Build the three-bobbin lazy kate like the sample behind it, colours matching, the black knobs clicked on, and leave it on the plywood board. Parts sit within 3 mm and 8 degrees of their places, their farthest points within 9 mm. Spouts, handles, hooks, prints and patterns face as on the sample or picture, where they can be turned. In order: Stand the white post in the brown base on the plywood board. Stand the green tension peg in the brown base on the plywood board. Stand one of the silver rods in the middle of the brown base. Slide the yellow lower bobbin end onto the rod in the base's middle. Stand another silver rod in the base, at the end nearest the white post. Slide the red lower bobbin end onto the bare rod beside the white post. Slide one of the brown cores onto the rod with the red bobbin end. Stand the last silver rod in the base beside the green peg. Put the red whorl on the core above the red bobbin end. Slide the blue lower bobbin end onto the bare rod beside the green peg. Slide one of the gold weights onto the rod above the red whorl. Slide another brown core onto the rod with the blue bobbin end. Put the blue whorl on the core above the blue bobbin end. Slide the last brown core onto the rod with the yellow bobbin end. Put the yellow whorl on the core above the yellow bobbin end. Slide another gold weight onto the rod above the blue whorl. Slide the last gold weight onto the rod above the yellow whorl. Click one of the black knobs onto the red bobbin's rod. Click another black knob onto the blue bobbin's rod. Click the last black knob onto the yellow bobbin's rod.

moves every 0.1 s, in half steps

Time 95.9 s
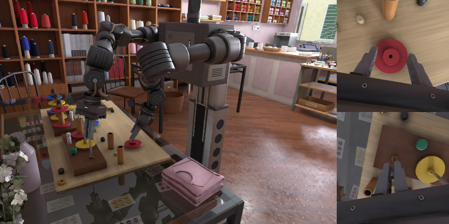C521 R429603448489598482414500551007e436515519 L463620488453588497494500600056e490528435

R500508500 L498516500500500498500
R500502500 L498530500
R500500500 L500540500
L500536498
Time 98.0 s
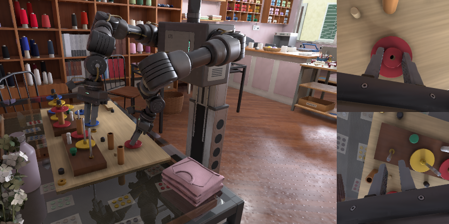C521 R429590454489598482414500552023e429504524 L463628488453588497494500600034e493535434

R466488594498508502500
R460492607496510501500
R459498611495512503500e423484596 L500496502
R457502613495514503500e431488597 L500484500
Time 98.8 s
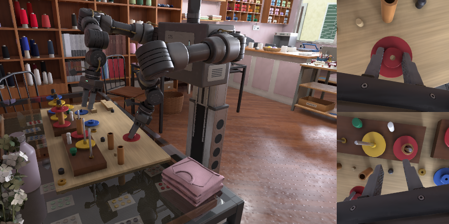C521 R412590496481596478424500565037e402501561 L461617488453588498494500600034e490524435

R448530604495514505500 L434420506500502500500
R449534600495514505500 L424424507500502500500
R447536601495514503500e473524601 L416430508500504500500e493436517
R447536601497514506500 L412436507
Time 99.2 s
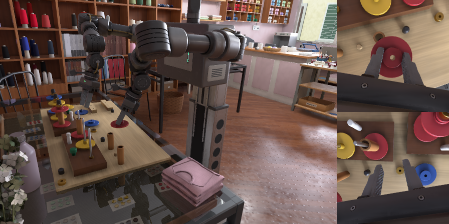C521 R402597516475594477431500572037e395505582 L446602490454589498496500600034e488510438

R447536601497514506500 L408438507500504500500
R449536602495514505500 L406444506
R448536604495514505500 L402450504500502502500
R452534604495514505500 L400460507500502502500
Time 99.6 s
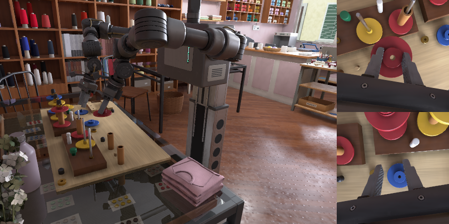C521 R392604537470592477438500579037e393512604 L427591491454589499498500600034e486503443

R452534606497514506500e514526613 L398466509500504502500
R452532606497514506500 L401476512
R452532606497514506500 L407482511
R454532604495514507500 L428494510
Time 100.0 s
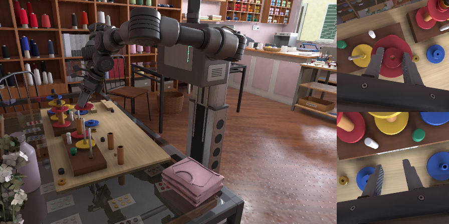C521 R382610558464591478446499584037e397518627 L407586493454589500500500600034e480503452

R454534604495514507500 L450500507500502500500
R456534603497512506500 L475504502
R462532593497510504500e543512579
R471530571
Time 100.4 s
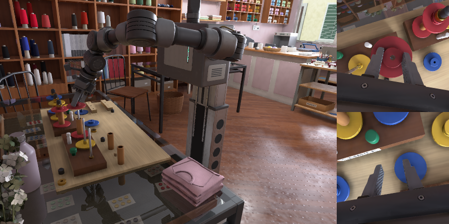C521 R373618578459589479454500589037e406523647 L401586494454589501501500600034e478504457

R481526546500502502500
R491516523
hold
hold
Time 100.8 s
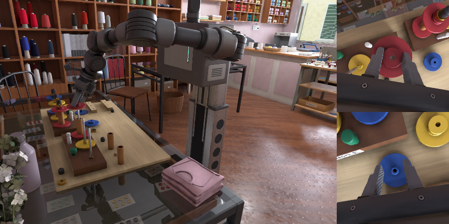C521 R370621584458588479454499589037e408524651 L401586494454589501501500600034e478504457

hold
hold
hold
R502500498
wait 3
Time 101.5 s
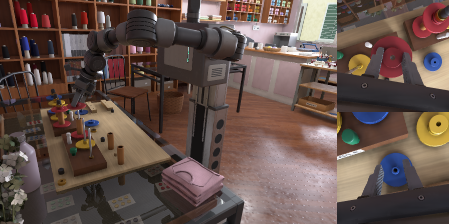C521 R371621584458588479455499589037e408524651 L401586494454589501501500600034e478504457

L504504503
L505510507500498502500
L505516507
L502518502
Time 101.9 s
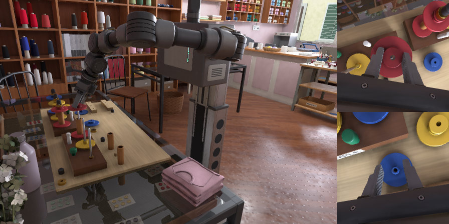C521 R371621584458588479455499589037e408524651 L401588495453588500500500600034e478506457

L500526500
L500536500
L500544500
L500544498
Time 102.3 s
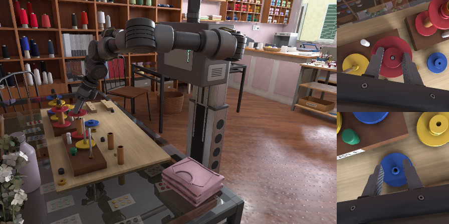C521 R371621584458588479455499589037e408524651 L401596495453588500500500600034e477510457

L500538498
L500528500
L500522500
L502520500
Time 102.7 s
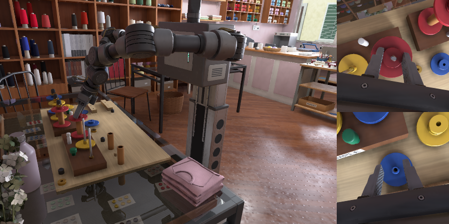C521 R371621584458588479455499589037e408524651 L401600495452588500500500600034e477514457

L502520500
hold
hold
R500518502500502500500 L500508500
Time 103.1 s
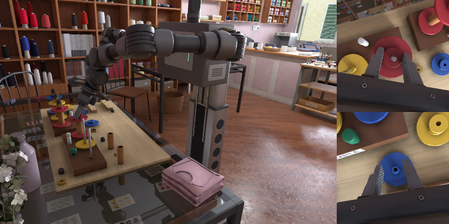C521 R371621584458588479455499589037e408524651 L401601495452588499500500600034e477515457

R502536502 L500502500
R502546502 L500500500
R502542500
R502524500
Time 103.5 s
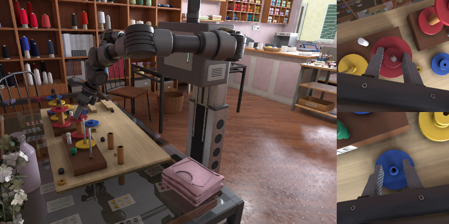C521 R371629585458588480455499589037e407527649 L401601495453588500500500600034e477515457

hold
R500500500498500500500
R500500500498500500463 L500500498500500500516
hold
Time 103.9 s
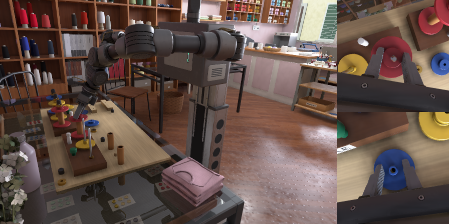C521 R371630585458588479455500589027e407528649 L401601495453588500500500600034e477515457

hold
hold
L502500500
hold
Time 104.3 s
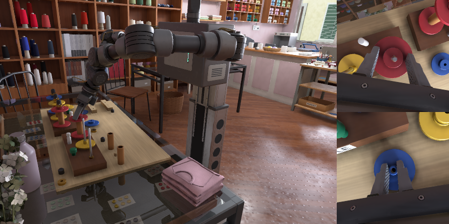C521 R371630585458588479455500589016e407528649 L401601494453588500500500600050e477515457

R500498500 L502498500
R500488498 L508486499
R503474494 L516472498e508474487
R509460479 L528464488e514464476
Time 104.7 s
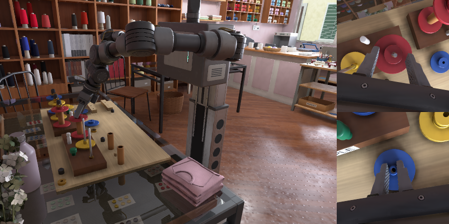C521 R371627584458588479455500589016e407527649 L403597494453588500500500600050e477513456

R516452460502498500500 L540462476500500500497
R526444435502494500500 L555460454501500496500
R530438418500490500500e467470449 L570458436501498492500
R534438410500488500500 L578458425502496486500
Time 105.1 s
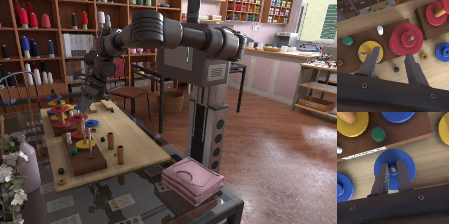C521 R376616571459588477451500587016e404523643 L415589485455589500499500600047e484505445

R534438410500488500500 L582462421501492482500
R536440408500488500500 L583464419501492480500
R536444408500488498500 L583466419501492478500e557456446
R536446406502486498500 L581470417501492478500
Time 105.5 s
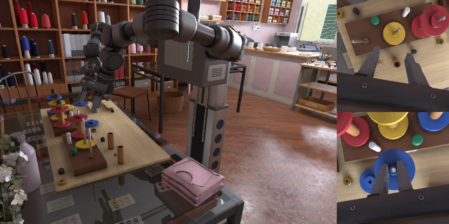C521 R383604553461588473444500583016e397516628 L431582469468595498494500600047e495497433

R536446404502486500500 L581474415501492478500
R539450403500488500500e483456394 L582476413501492478500
R539452403500488500500 L580476413501492478500
R539454403500486500500 L580476413503490478500
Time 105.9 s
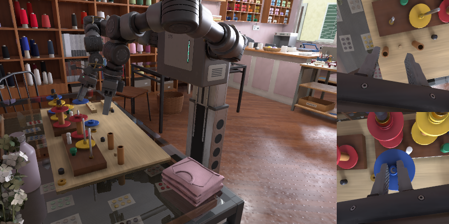C521 R391594533464588470437500577016e393507607 L447577452481598498488500599047e507491423

R539458401500486500500 L579478415503490478500
R541464399500486500500 L581476415503492478500e561476469
R541468399500488500500 L579474417503492480500e560464479
R544472397498488500500 L577472420502494484500e561458485
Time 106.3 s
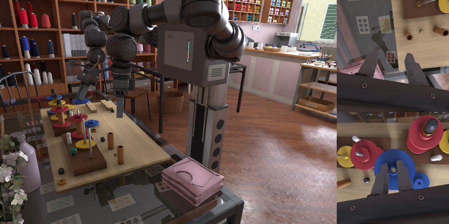C521 R399587513467589468430500571016e394501587 L463572435495600500482499598047e520486416

R544476397498486500500 L571474428502494486500e559468484
R546482398500486500500 L557478444
R544486395500486500500e533488404 L538484461
R544490395500488500500e536492406 L519494481
